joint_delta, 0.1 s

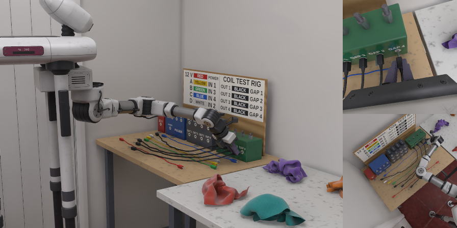R joints -35 84 93 98 135 78 -79, 886 -102 55, 63 12 -77, 19 -98 0, 15. Torso joints 620. Base. Camera -156 -1826 617, 38 90 -19, 92 -39 0

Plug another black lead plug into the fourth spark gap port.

R507499499477496492511485 B500500500
